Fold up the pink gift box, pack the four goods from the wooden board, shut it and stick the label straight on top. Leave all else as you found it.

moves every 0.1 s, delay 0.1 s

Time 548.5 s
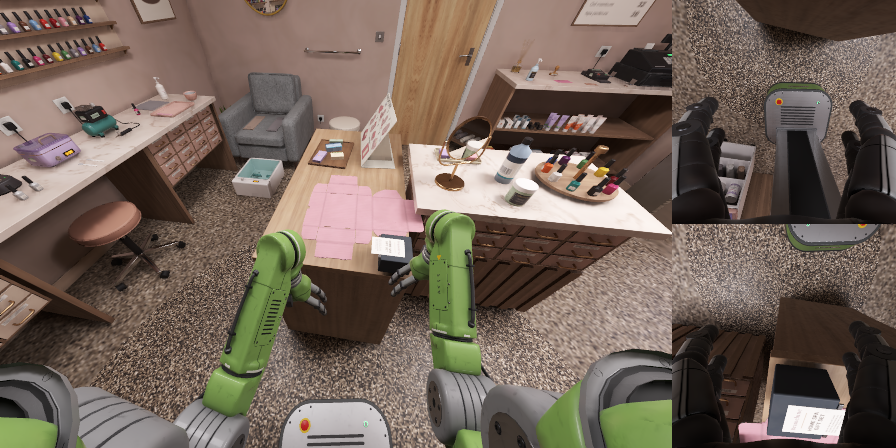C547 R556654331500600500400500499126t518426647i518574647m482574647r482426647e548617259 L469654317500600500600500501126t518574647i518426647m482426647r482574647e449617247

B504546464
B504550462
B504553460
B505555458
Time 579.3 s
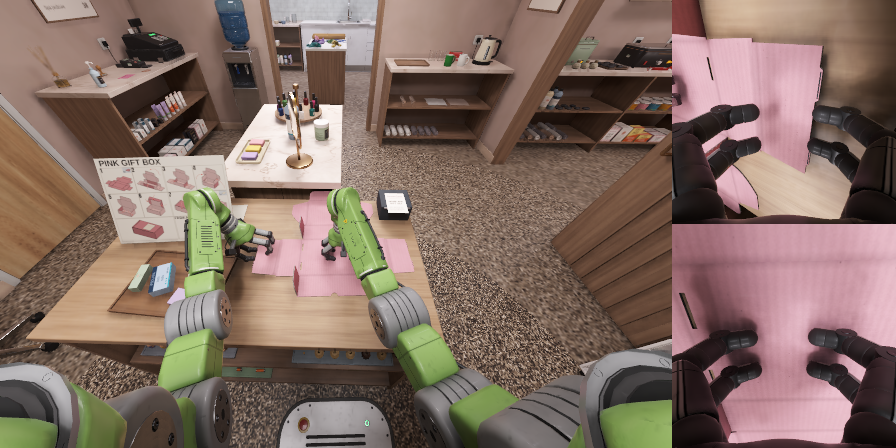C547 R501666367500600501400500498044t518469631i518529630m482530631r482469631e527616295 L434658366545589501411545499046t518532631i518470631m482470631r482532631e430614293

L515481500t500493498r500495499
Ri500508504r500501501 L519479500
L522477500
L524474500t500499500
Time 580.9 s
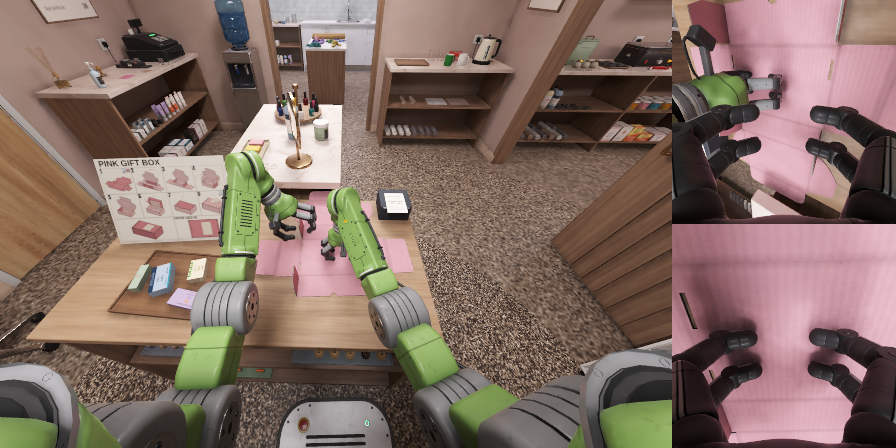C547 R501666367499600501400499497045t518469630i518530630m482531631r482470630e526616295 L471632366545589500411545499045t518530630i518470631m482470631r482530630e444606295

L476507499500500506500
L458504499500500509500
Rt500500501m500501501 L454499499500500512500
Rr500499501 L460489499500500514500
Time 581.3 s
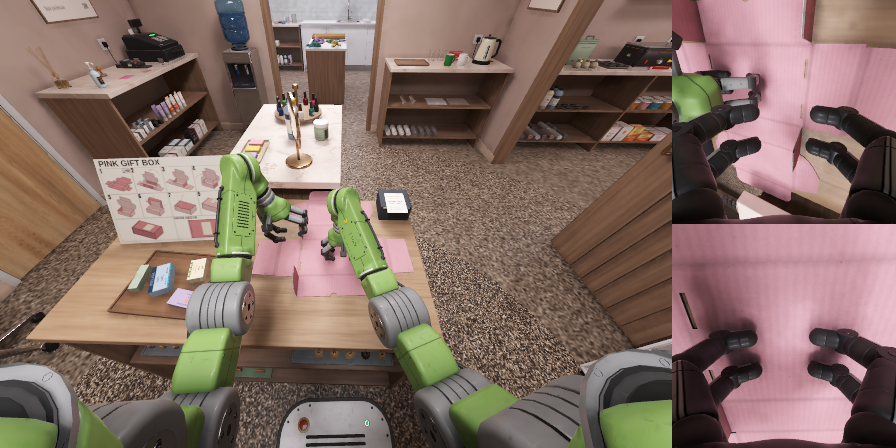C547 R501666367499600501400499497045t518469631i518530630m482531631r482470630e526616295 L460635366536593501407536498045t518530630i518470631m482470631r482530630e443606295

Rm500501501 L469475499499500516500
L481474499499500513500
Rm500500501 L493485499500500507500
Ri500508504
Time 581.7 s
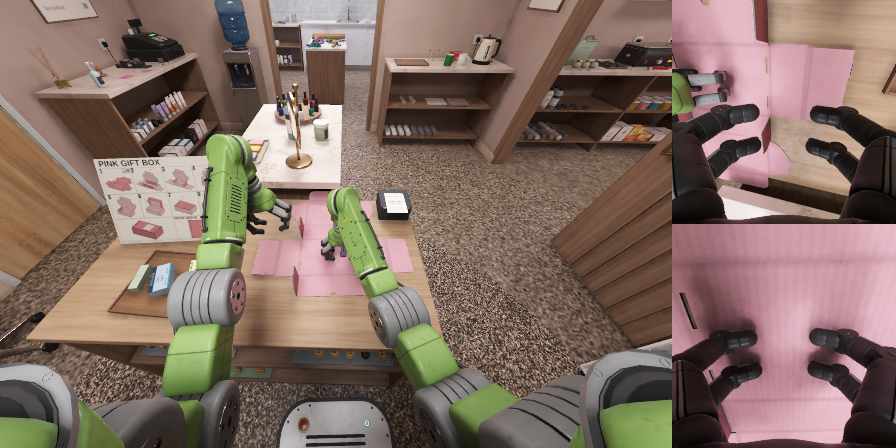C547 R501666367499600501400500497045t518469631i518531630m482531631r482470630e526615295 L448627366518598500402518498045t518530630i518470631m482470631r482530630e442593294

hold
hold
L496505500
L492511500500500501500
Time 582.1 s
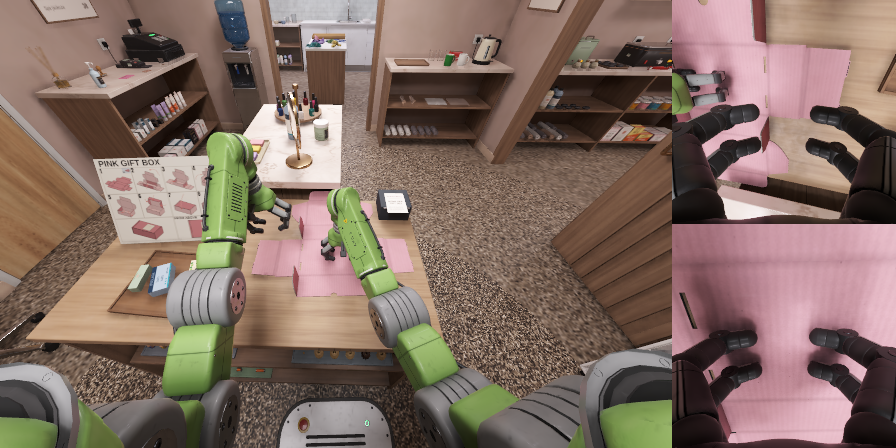C547 R501666367500600501400500497045t518469631i518531630m482531631r482470630e526615295 L448627366517598500402518498045t518530630i518470631m482470631r482530630e442592294

Rt500501500 L485520500
L479528500500500501500
L475535499500500502500
Rm500499501 L473538499
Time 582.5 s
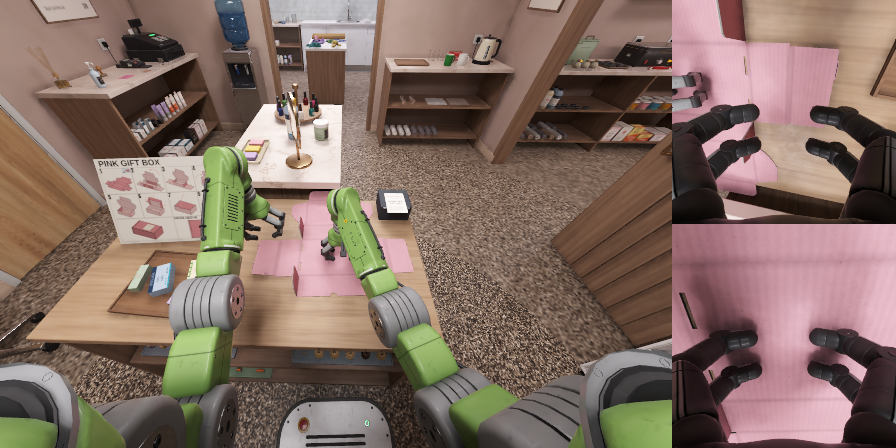C547 R501666367499600501400499497045t518470630i518530630m482531631r482470630e526615295 L441636366516599500401516498045t518530630i518470631m482470631r482530630e440598294

Rt500501501r500499502 L476540499
L482539500500500501500
L489537499
L495532500
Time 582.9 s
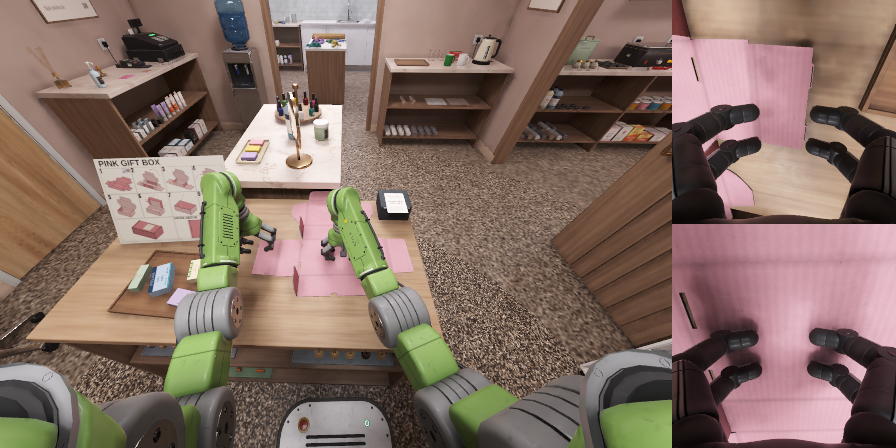C547 R501666367500600501400500497044t518470631i518530630m482531631r482470631e527616295 L432654366515599500401515498045t518530630i518470631m482470631r482530630e436610293

L498524500
L500516500
Rt500500501 L501513499
L502512499
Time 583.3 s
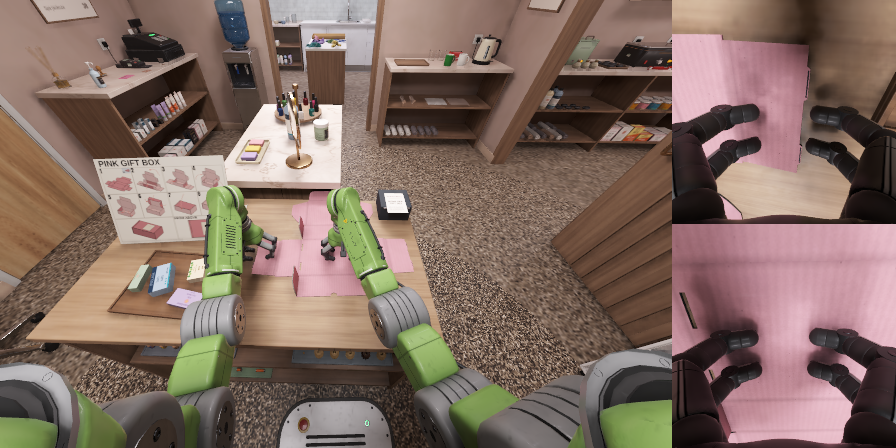C547 R501665367500600501400500497044t518470631i518530631m482531631r482470631e526615295 L431663366514599500401514498045t518530630i518470631m482470631r482530630e436616292

Ri500509504 L502507500
hold
Rt500499501r500499501 L504502500
L506502500500500500500
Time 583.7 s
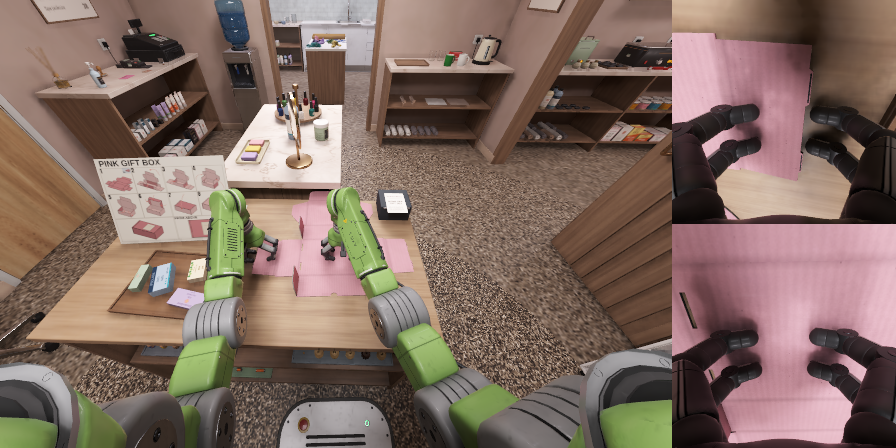C547 R501665367500600501400500497045t518470631i518531631m482531631r482470631e526615295 L431665366514599500401514498044t518530630i518470631m482470631r482530630e436618292

L508501500t500500501r500501501
L509501499
Rm500499500 L508501499
L506501499500500498500
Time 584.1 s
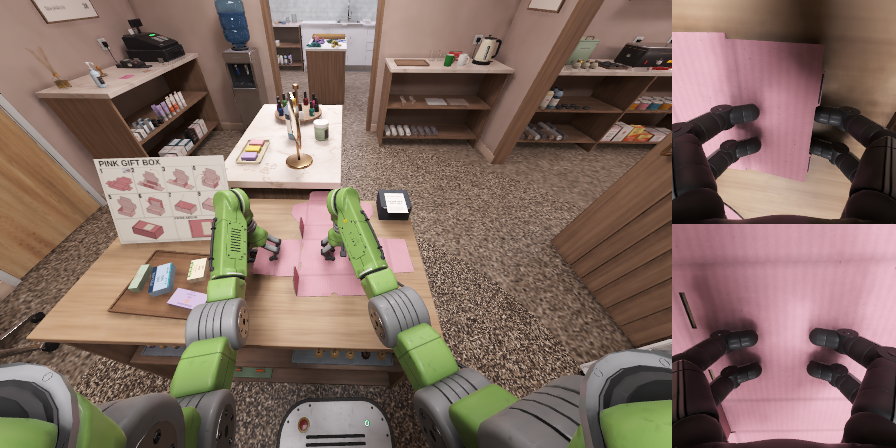C547 R501665367500600501400500497045t518469631i518531631m482530631r482469631e527615295 L434665366513599501401513498046t518532631i518470631m482470631r482532631e438618291

L503499500500500492500r500498500
L500496500500500485500t500499500
Ri500508504 L498494500500500481500
L497492500500500482500
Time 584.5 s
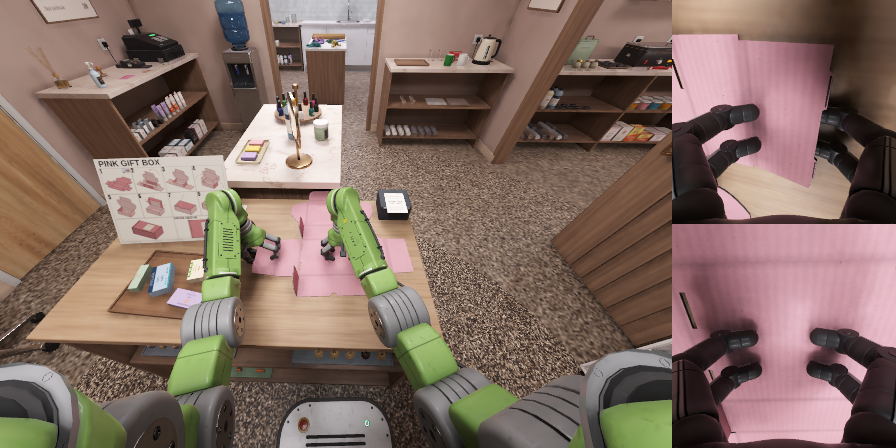C547 R501665367500600501400500497045t518470631i518531631m482530631r482469631e526615295 L435664366528596501404528498044t518530631i518470631m482470631r482530631e435618292

Rr500499501 L498491499500500486500
Rt499499501 L499488500501500490500
L502484500
L506481500500500499500
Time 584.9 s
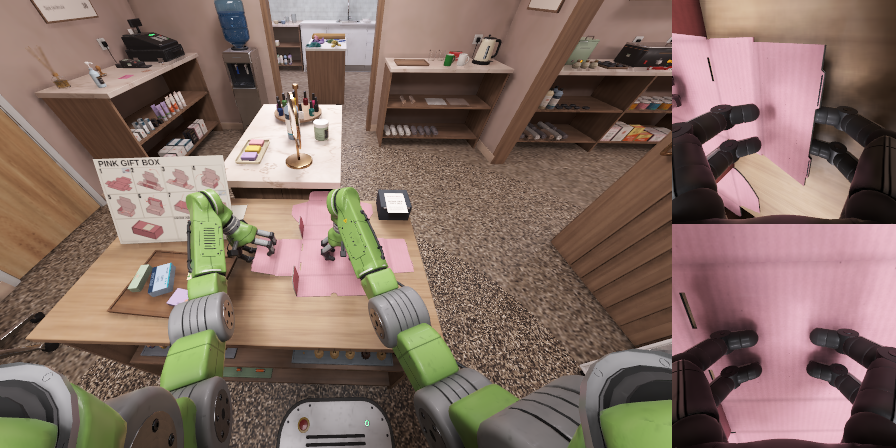C547 R501665367500600501400500497045t518470631i518531631m482530631r482469631e527615295 L435659366545589501411545499044t518530631i518470631m482470631r482530631e430617293

Ri500508504 L509480500
L511480500
L515477500
Rt500498501m500501500 L519474501t500501500
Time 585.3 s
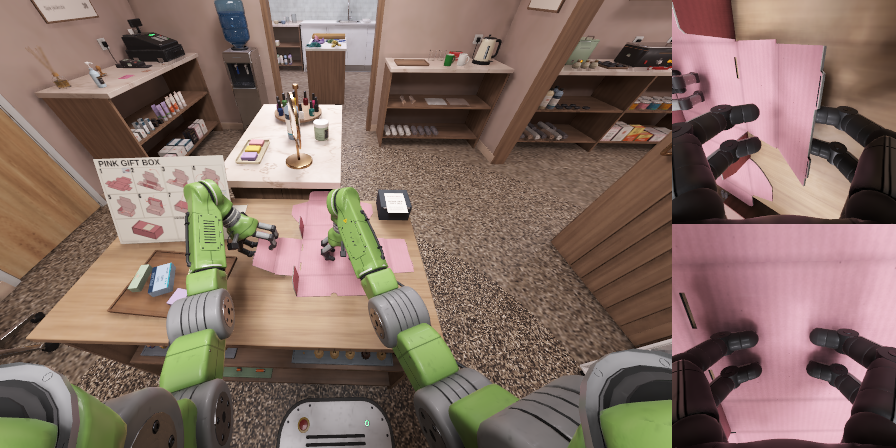C547 R501665367500600501400500497045t518470631i518531631m482530631r482469631e527615295 L438651366545589501411545498044t518530631i518470631m482470631r482530631e431613293

L522472501
Rr500500501 L525472500
Rt501499501i500508504 L529473500
L532475501t500499500
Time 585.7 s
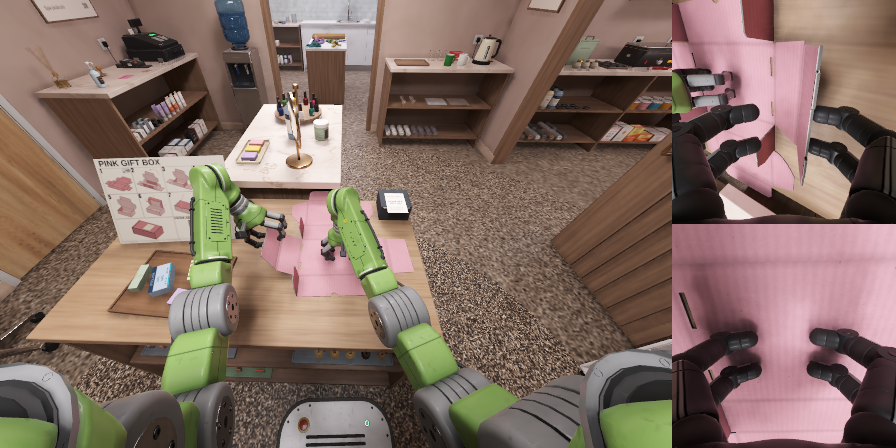C547 R501666367500600501400500497045t518470631i518531631m482530631r482469631e527615295 L448639366545589501411545498045t518531631i518470631m482470631r482531631e434608294

L529482501
L525488501
L522492500
Rt500498502 L522493500t500499499
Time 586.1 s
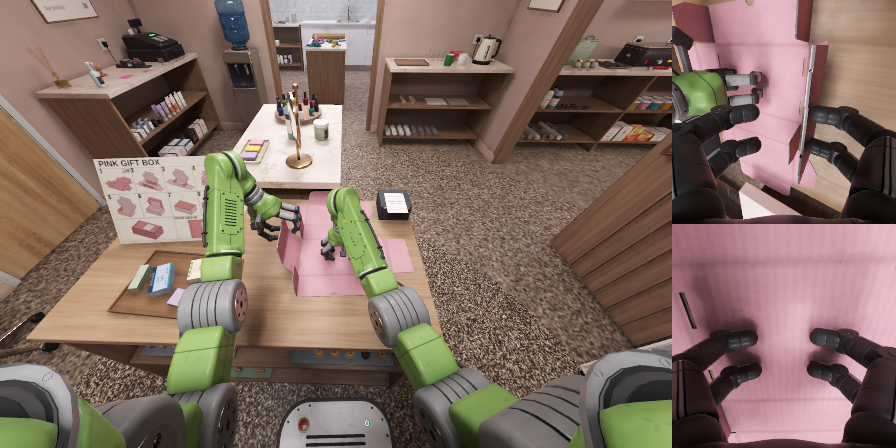C547 R501666367500600501400500497045t519470631i518531631m482530631r482469631e526615295 L460631366545589501411545498045t518531631i518470631m482470631r482531631e439605295

L525499500
L527504501
L524508501
L515510500
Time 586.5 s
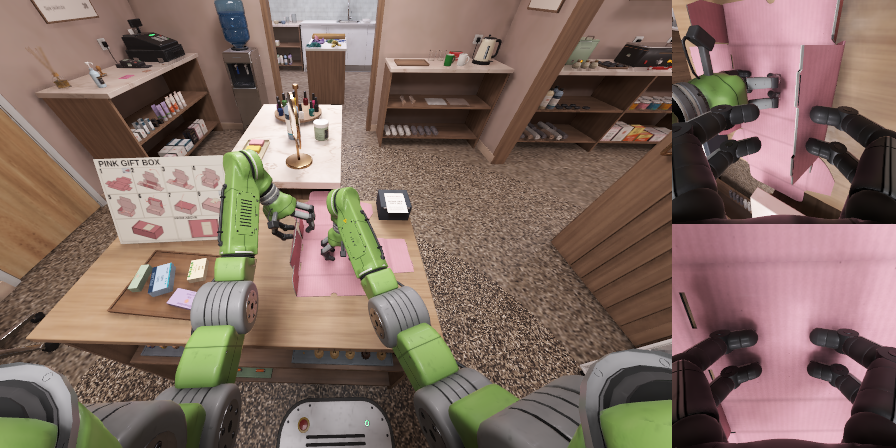C547 R501665367500600501400500497045t519470631i518531631m482531631r482469631e526615295 L471632367545589501411545498044t518530630i518470631m482470631r482530631e444607296

L489510499500500503500
Ri500507504r500500501 L464507499500500507500t500500501
L454501499500500511500
L455494499500500514500
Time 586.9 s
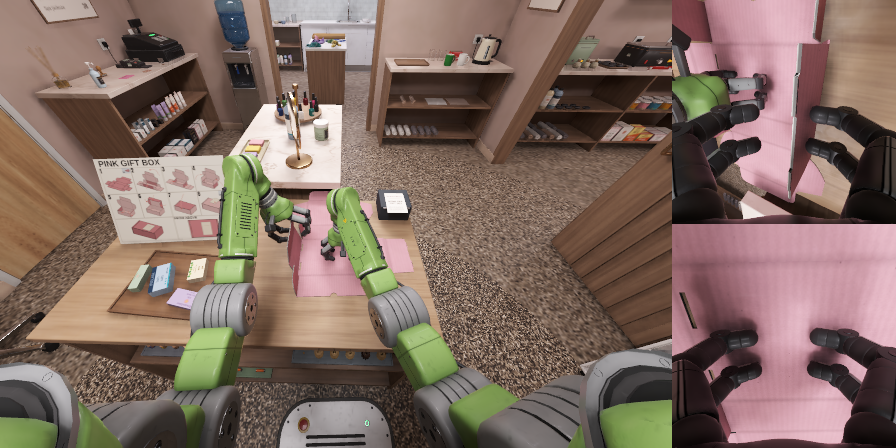C547 R501665367500600501400500497045t519470631i518531631m482531631r482469631e526615295 L463635366539592501408539498044t518530630i518470631m482470631r482530631e443608295

L464481499499500515500
L475472499499500515500
L487479499500500511500
L496492499
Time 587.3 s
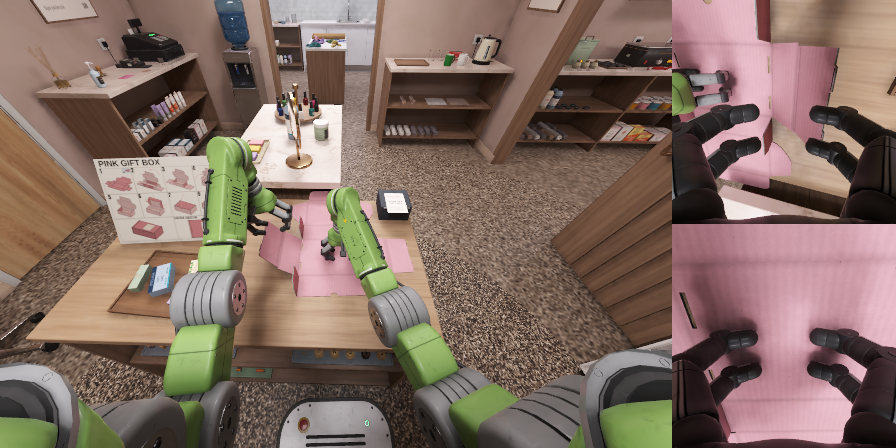C547 R501666367500600501400500497045t519470631i518531631m482531631r482469631e526615295 L449627366519598501402519498044t518530631i518470631m482470631r482530631e442595294

hold
hold
Lt500501500i500499500r500501500
Lt500505505i500494505m500495505r500505505
Lt500515513i500481514m500481514r500519514
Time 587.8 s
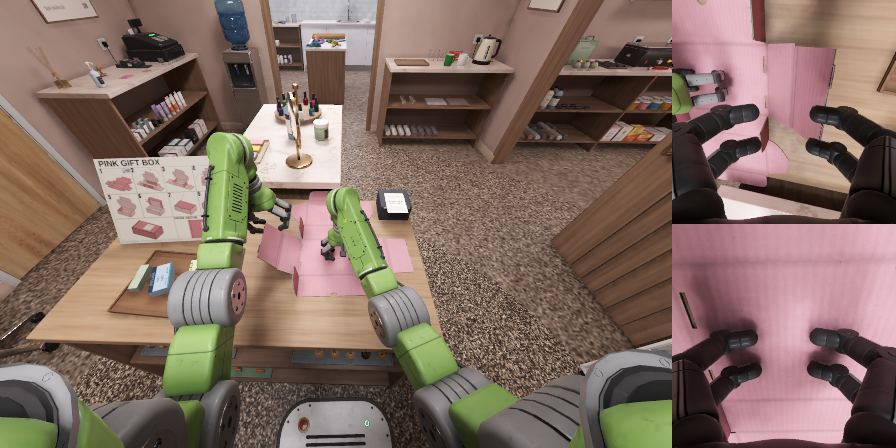C547 R501665367500600501400500497045t519470631i518531631m482531631r482469631e526615295 L448626366517599501402517498045t518531631i518470631m482470631r482531631e442593294

Lt500530516i500467516m500466516r500533516
Lt500534511i500464510m500464510r500536510
Lt500526503
Lt500514499i500489499m500489499r500511499
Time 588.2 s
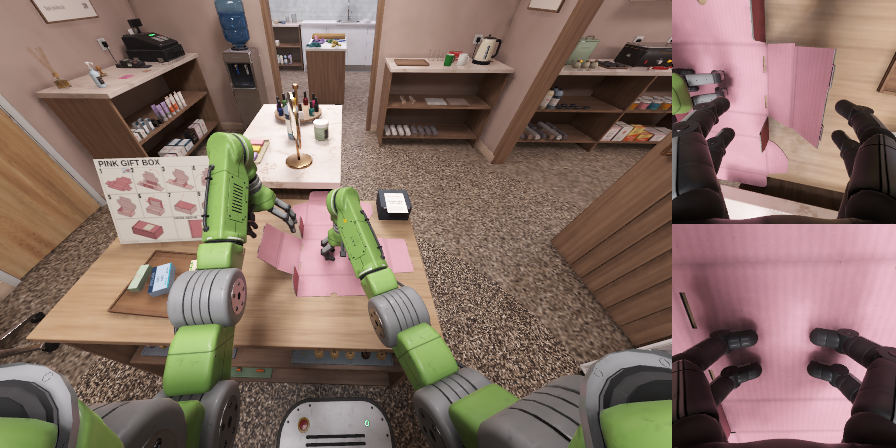C547 R501665367500600501400500497045t519470631i518531631m482531631r482469631e526615295 L448626366517599501401517498107t518560648i518437648m482437647r482563647e442593294

hold
hold
R502503498t499498501r500501500 L506500499t500495500i500502500m500503500r500497500
R504495498i500506504e501503499 L514501498500500501500t500489500i500508500m500508500r500491500e507497498
R508481498500500501500i500506503 L525502496500500503500t500489500i500512500m500512500r500488500
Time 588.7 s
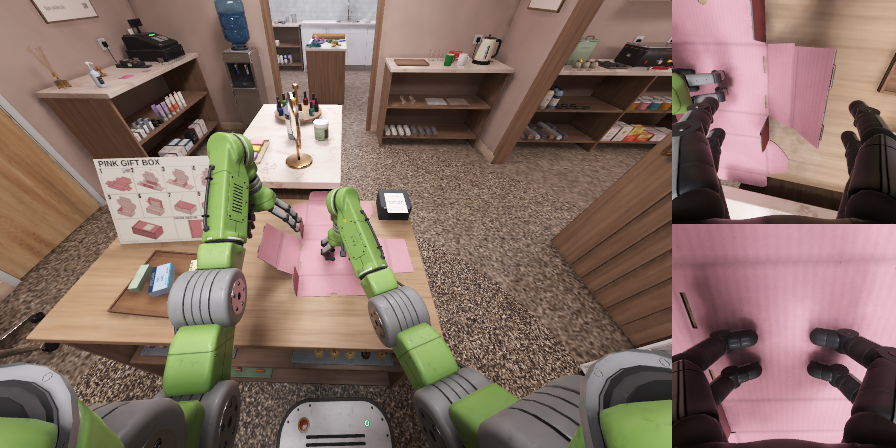C547 R501665367500600501400500497045t519470631i518531631m482531631r482469631e526615295 L448626366517599501401517498126t518574647i518426647m482426647r482573646e443593294

R512468498500500502500t500501499i500503501 L535502493500500504500t500497500i500503501m500503501r500496501
R521467498500500503500i500496498e504489502 L542506491500500504500t500492502i500516503m500516503r500484503e520504496
R531474499500500503500i500494497 L543512492500500504500t500502500i500503500m500503500r500498500e520507497
R541485500500500503500 L541520494500500504500t500500499i500500499m500501499e520511498
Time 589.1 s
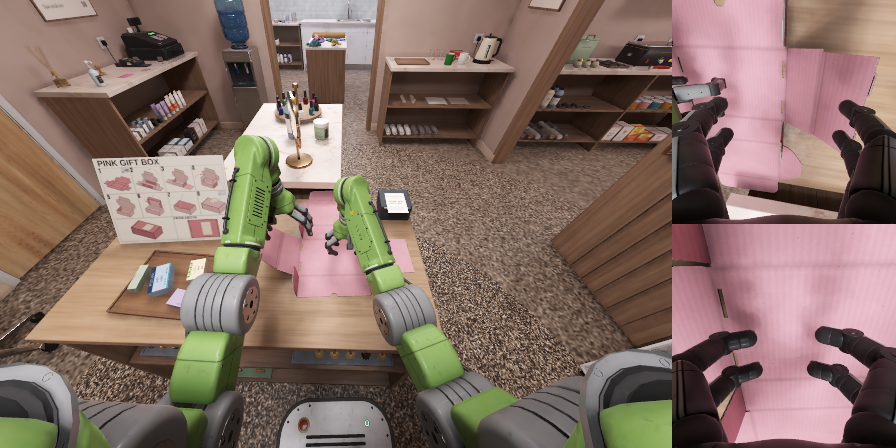C547 R506655366497600500400497497051t518469631i518536634m482531631r482470631e529613294 L463628363512599500401512498110t518562648i518437648m482437648r482562648e450593291

R547494501500500503500i500497498r500499500 L538528495500500505500t500501498i500494498m500494498e519516498
R550500501499500502500 L534533495500500504500t500490501i500513501m500513501r500486501
R552500501499501502500 L531535495500500504500t500499499i500499499m500500499r500501499
R552500500500501502500 L524536496500500504500i500499499r500503499
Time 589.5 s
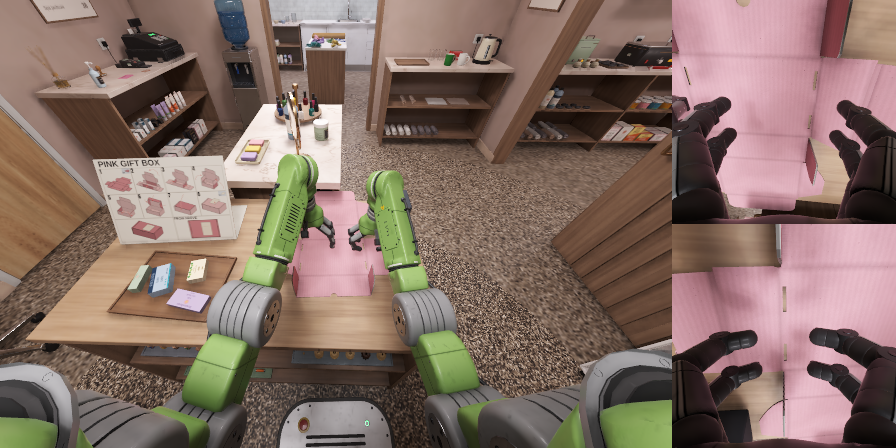C547 R525652366493600500400493497045t518469631i518531631m482531631r482470631e538612293 L479640361505600500400505498103t518559647i518441648m482441648r482558648e458600290

R551503499500500502500 L517538497501500504500t500504499
R546507500500500502500 L509535498501500503500
R539513500500500502500 L504531498
R528519500500500502500 L500523499500500501500
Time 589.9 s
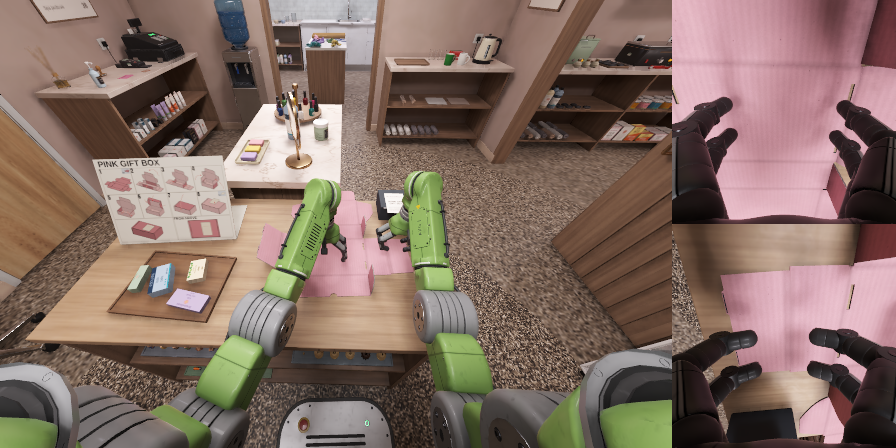C547 R547653367488599500401489498045t518469631i518530631m482531631r482469631e548612292 L487656360498600500400498498105t518561647i518440647m482440647r482560647e462610289

R518522500 L499516499
R509518499 L499511498
R503512500 L498512498500500501500i500499500
hold
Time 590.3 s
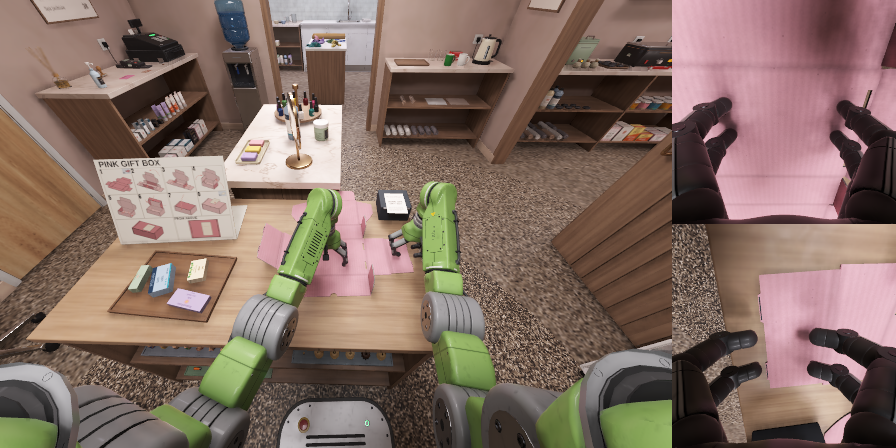C547 R556661367486599500401486498045t518469631i518530631m482531631r482469631e552616293 L487662361499600500400499498105t518561647i518440646m482440646r482560647e462613289

R500502501 L499511498
Lm500499501
Li500499501
R500500500
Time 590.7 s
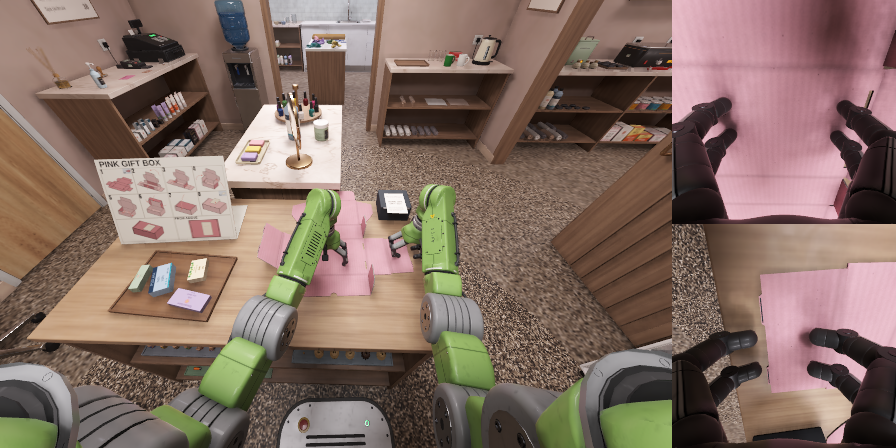C547 R556663368487599500401487498045t518469631i518530631m482531631r482469631e552617293 L487662361500600501400500498105t518561647i518440646m482440646r482561646e462614290

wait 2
R501501501 Lm500498500
hold
R500500501 Li500498501r500500501
hold
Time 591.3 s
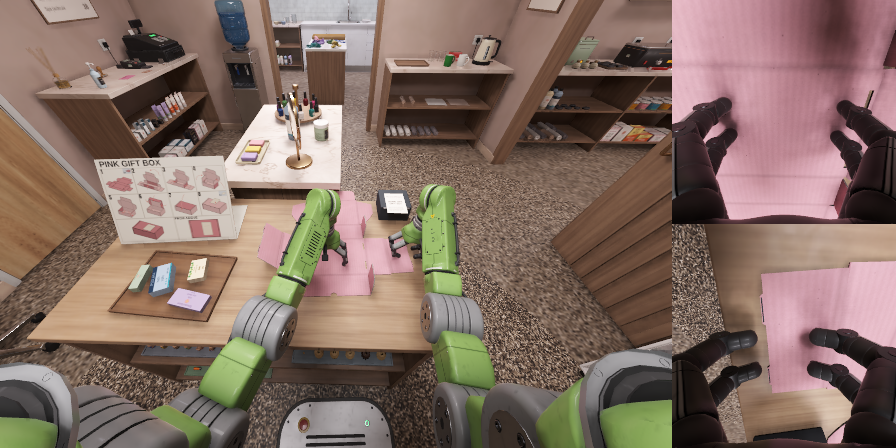C547 R556663368487599500401487498045t518469631i518530631m482531631r482469631e552617294 L487662361500600501400500498105t518561647i518440646m482440647r482561646e462614290

hold
R500506501 Lm500498500
R499511501
R497508500
R494502500 Li500497501
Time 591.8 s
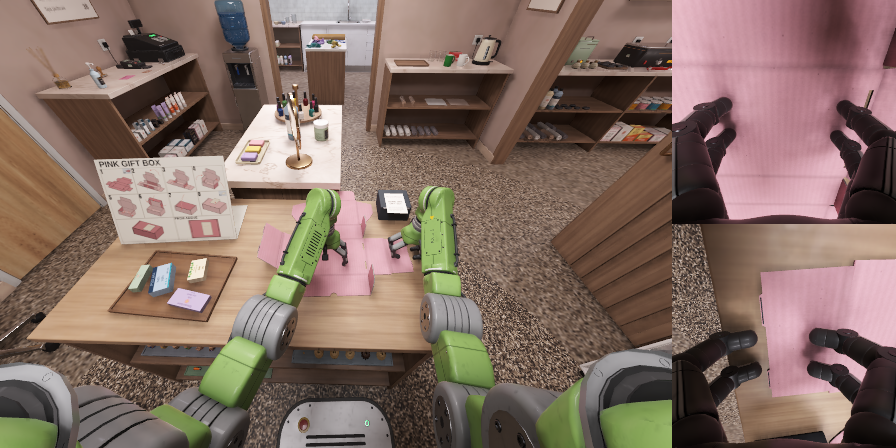C547 R556666368487599500401487498045t518469631i518530631m482531631r482469631e552618294 L487662361500600500400500498105t518561647i518440647m482438647r482561647e462614290

R492502500
R492502500t501501500 Lm500501500
R494502499r500501500 Li500497500
R496501499499500502500r500501500 L499512498
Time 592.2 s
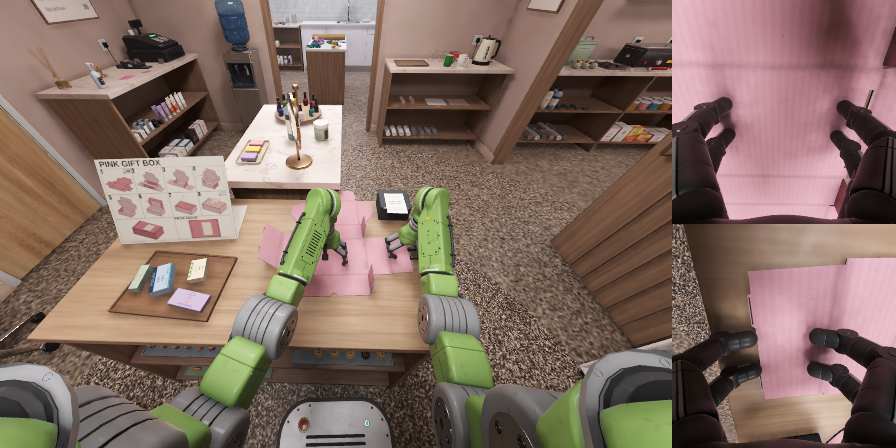C547 R554666369487599500401487498046t518469630i518530631m482531631r482469631e551619294 L487662361500600500400500498105t518561647i518440647m482438647r482561647e462614290

R497499499499500509500 Li500496500r500499500
R498496499499500516500
R499495499499500519500t500503500
R500494499500500519500t500504500r500503500 Li500495500m500501500
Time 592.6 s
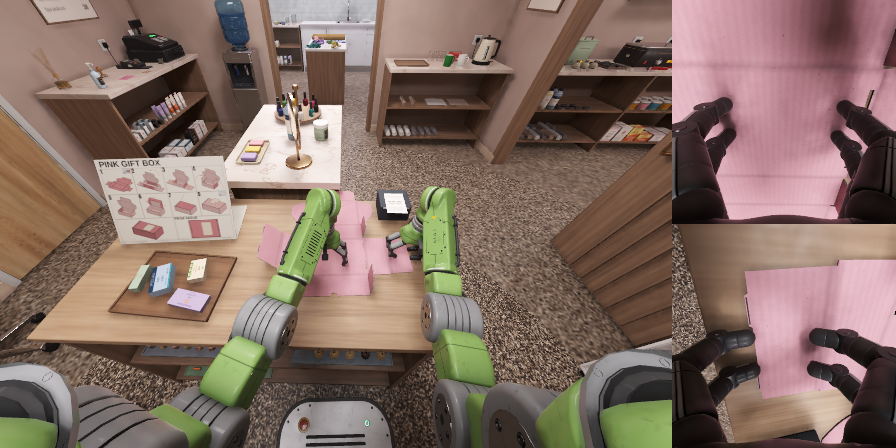C547 R553665368476597500403476498047t519467631i518530631m482531631r482468631e554618295 L487662361500600500400500498104t518561647i518440647m482439647r482562647e462614290

R499491500500500515500t500505500
R498488500500500510500r500504499 Lr500498500
R495484500t499506499
R491482499r500504499 Li500494500
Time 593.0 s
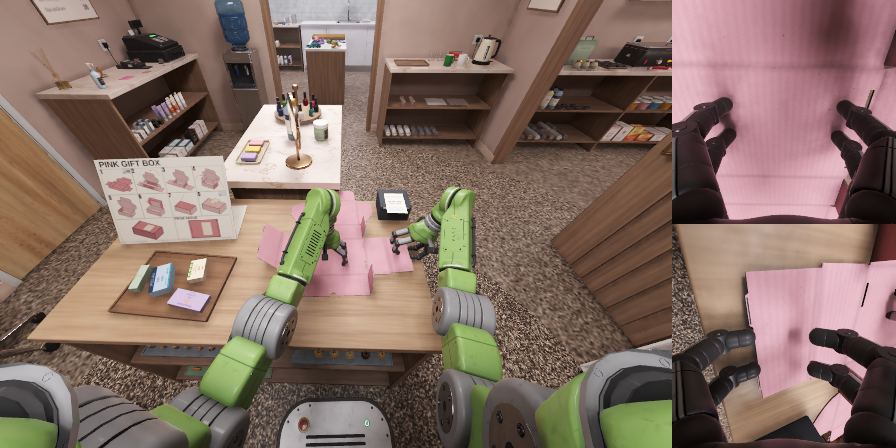C547 R553661368457590499410457497047t519467632i518530631m482531631r482468631e559616296 L487662361500600500400500498104t518561647i518440647m482439647r482562646e462614290

R487481499r500504499
R485480500499500501500t500506498 Lm500501500r500497501
R481477500 Li500494500
R477474500 Li500493500
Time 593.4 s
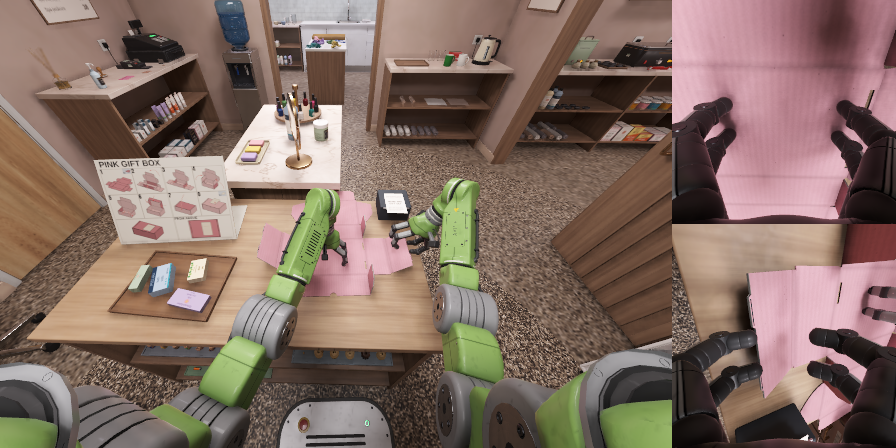C547 R551653368456590500410456497046t518469631i518530631m482531631r482470630e558613296 L487662361501600500400501498104t518560647i518440647m482439647r482562646e462614290

R477472500t500499500r500499500 Lt500501500
R476472499t500497501r500498501e491483500 Le502505498
R472473499t500496501
R469475499 Lm500501500
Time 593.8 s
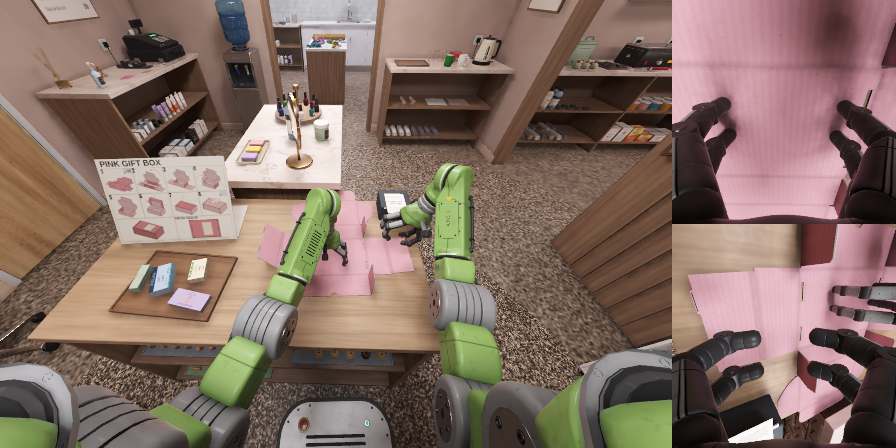C547 R542642368455590499410455498042t518473630i518530631m482531631r482472630e555607296 L487662361500600500400500499106t518561647i518439647m482439647r482560646e462614290

R472483499r500499500
R476489500 Lr500499501
R478492500
R478494500
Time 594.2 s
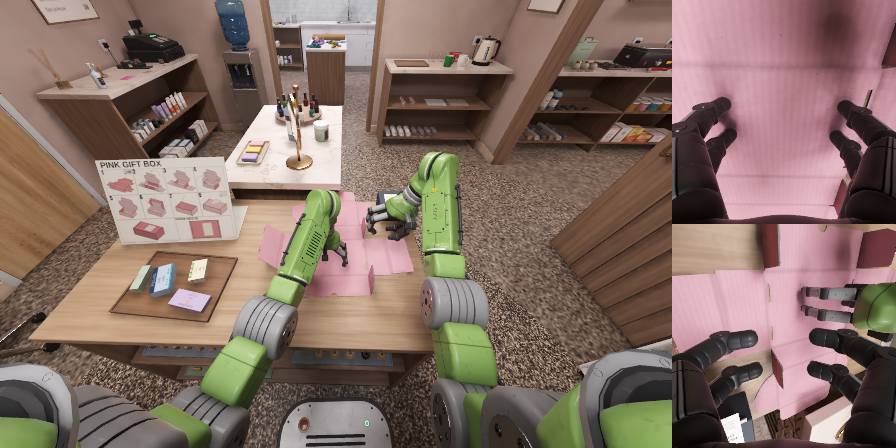C547 R529633367455590499410455498045t518469630i518530631m482531631r482470631e550605297 L487663361500600500400500499107t518561647i518439647m482440646r482560646e462615290

R476499500 Lm500499500
R475505500 Li500495499
R477509500
R485510500
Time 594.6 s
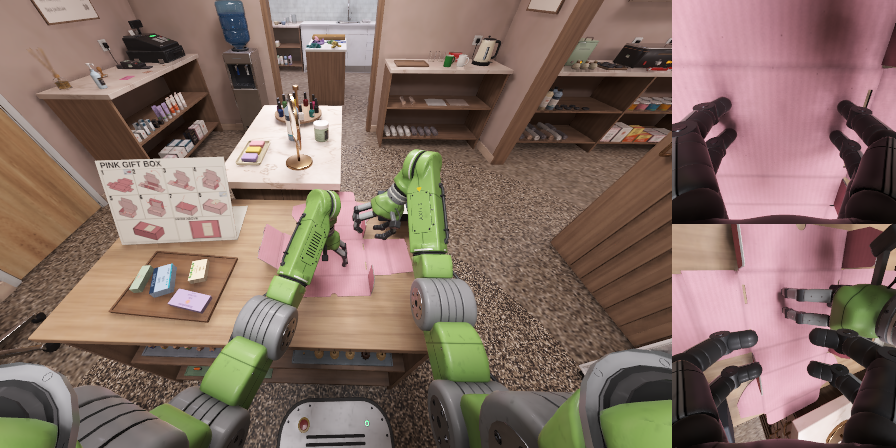C547 R518633367455590499411455498045t518469630i518530631m482531631r482470631e545607297 L487663361500600500400500499106t518561647i518439647m482439646r482560647e462615290

R510509501500500497500
R535507501500500493500 Li500495500r500500501
R546501501501500489500
R545495501501500487500
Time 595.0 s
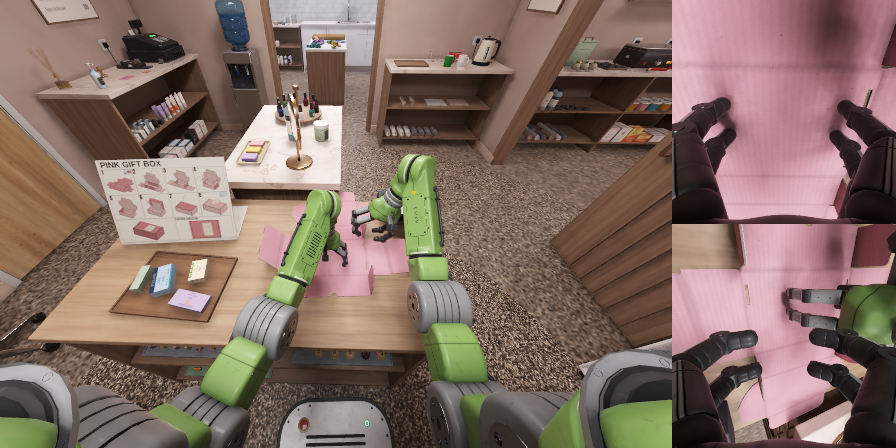C547 R522636367460592499408460498045t518469630i518530631m482531631r482470631e546608297 L487663361500600501400500498107t518561647i518439646m482439646r482560647e463615290

R536482501500500485500 Lr500500499
R525472501500500484500
R513479501500500489500
R504492500
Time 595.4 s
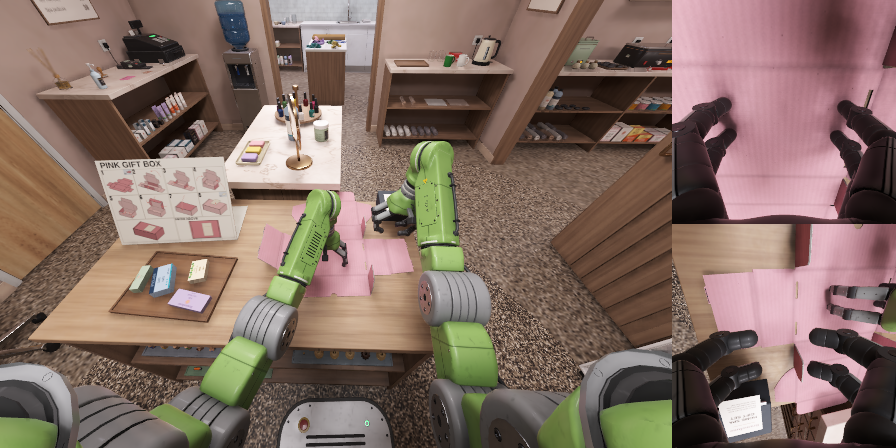C547 R537630368479598500402479498045t518469630i518530631m482531631r482470631e547596296 L487663361500600500400500499106t518561647i518439646m482439646r482561646e462615290

Lm500501501r500500501
hold
R501501501 Lt500499500
R503505501
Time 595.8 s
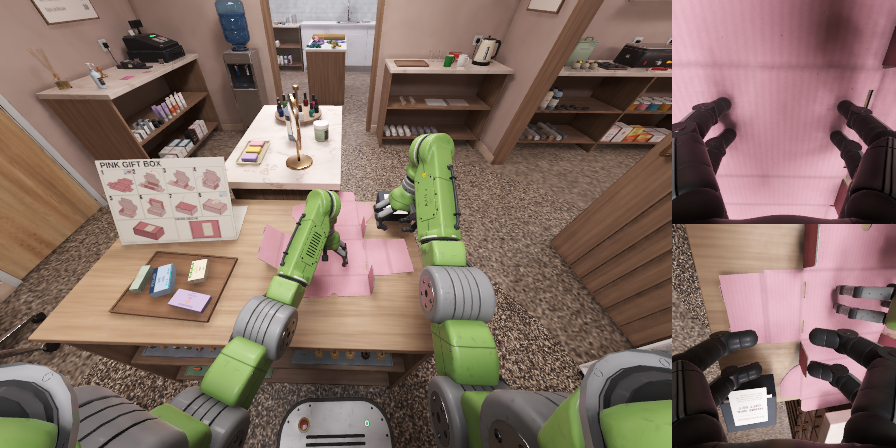C547 R539628367483599500402483498045t518469630i518530631m482531631r482470631e547594296 L487663361500600500400500499106t518561647i518439646m482439647r482561646e462615290

R508511501
R515521501500500499500
R521529501 Li500495500m500501500
R525535502500500498500
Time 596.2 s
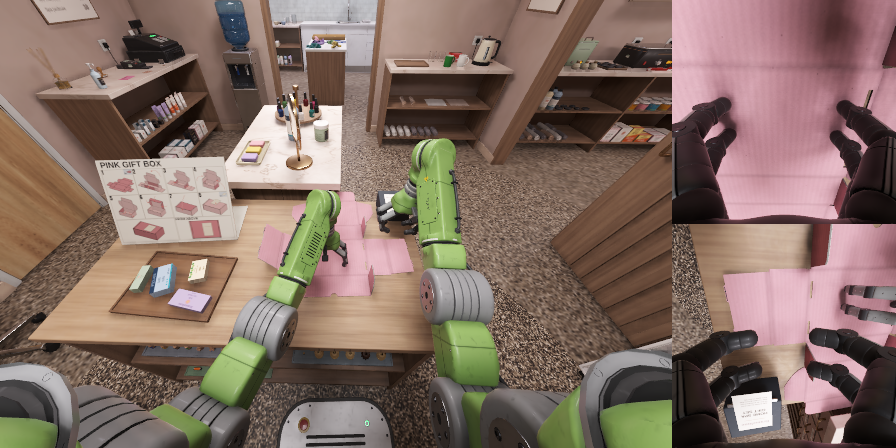C547 R542633368484599500401484497045t518469630i518530631m482531631r482470631e548598296 L487663361500600501400500499106t518560647i518439646m482439647r482560647e462615290

R527539502
R524540501
R519540501500500499500
R512537501
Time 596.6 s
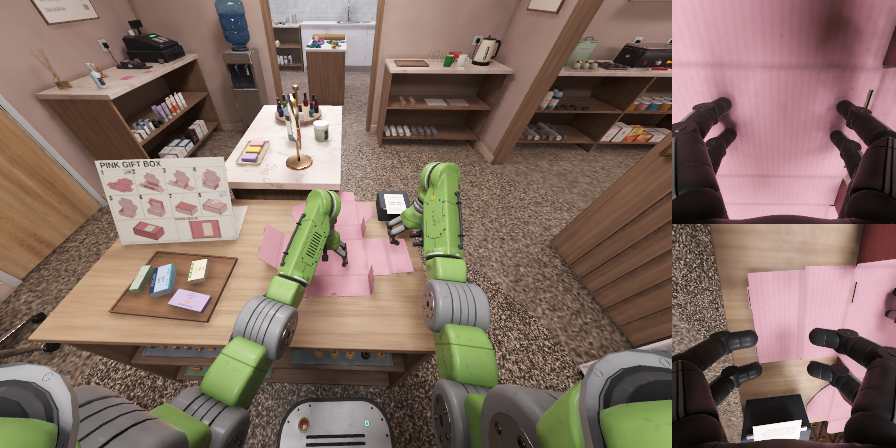C547 R553649368485599500401485497045t518469630i518530631m482531631r482470631e552608296 L487663361500600500400500499105t518560647i518439647m482439647r482561647e462615290

R506533500501501499500
R502524500
R500516500
R499513500
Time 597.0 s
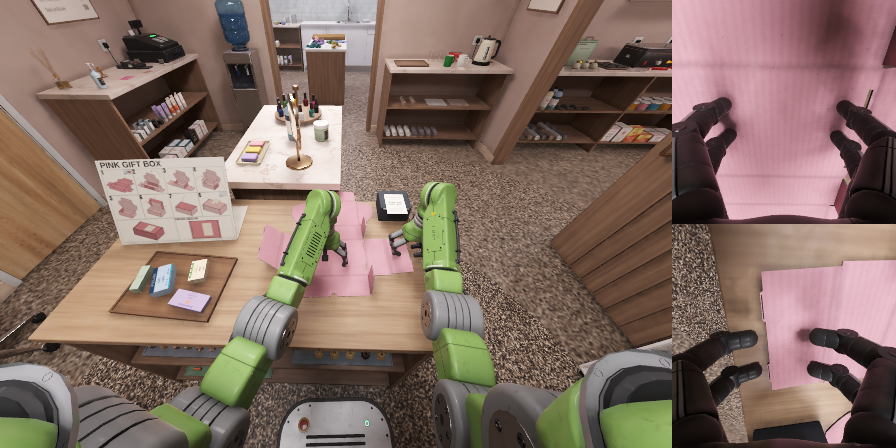C547 R556663368486599500401486498045t518469630i518530631m482531631r482470631e553617295 L487663361500600500400500499105t518560647i518439647m482439647r482561647e462615290

R498513500
R499508501 Li500494500
R499503500
R496502500
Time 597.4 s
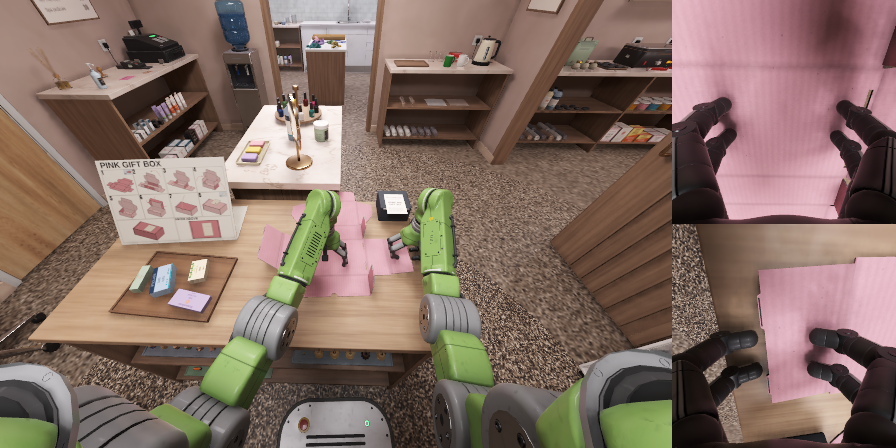C547 R556667369486599500401486498045t518470630i518530631m482531631r482470630e552619294 L487663362500600500400500499105t518560647i518439647m482439647r482561647e462615290

R494502500
R492502500
R491502499t501500501
R493502499
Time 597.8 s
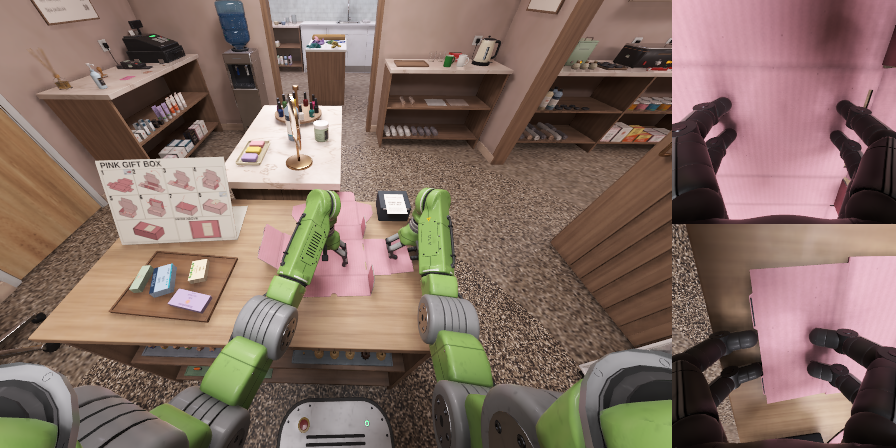C547 R554667369487599500401487498045t518469630i518530631m482531631r482470630e552620294 L487663362500600500400500499105t518560647i518439647m482439647r482561647e462615290

R495502499499499502500
R496500499499499508500t500503501
R497497499499500516500r500503501
R498495499499500519500t500504501r500504500
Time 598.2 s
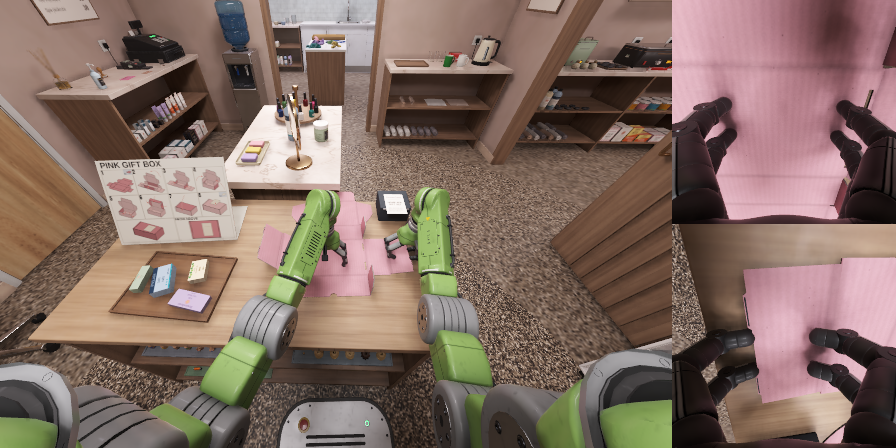C547 R553666369483599500402483497047t519467631i518530631m482531631r482466631e552619294 L487663362500600500400500498105t518560647i518440647m482440647r482561647e462615290

R499494500499500519500t500505500r500505500
R499492500499500515500r500506499 Li500493499
R498489499500500510500t499506499
R494485499500500506500r500506499 Lm500499500
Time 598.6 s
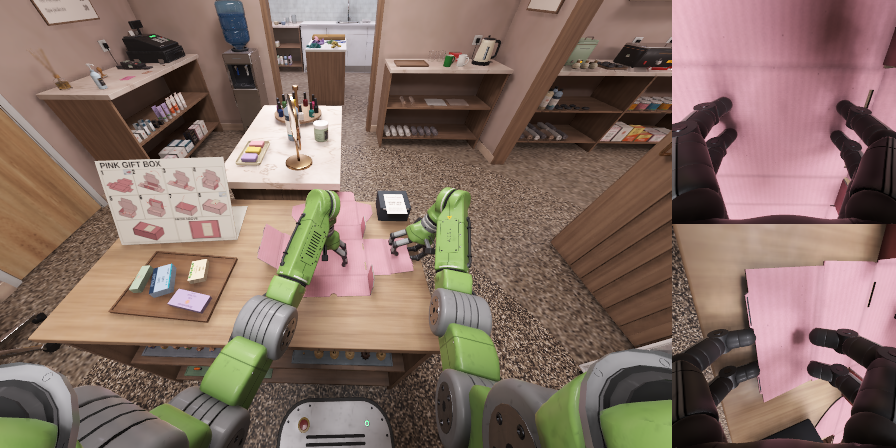C547 R553664369461592499408461498047t519468632i518530631m482531631r482467631e558618296 L487663361500600500400500499105t518560647i518440647m482440647r482561647e462615290

R491482500
R489481500t500503499
R488479500t500499499 Li500493499
R484476499t500498500r500500499
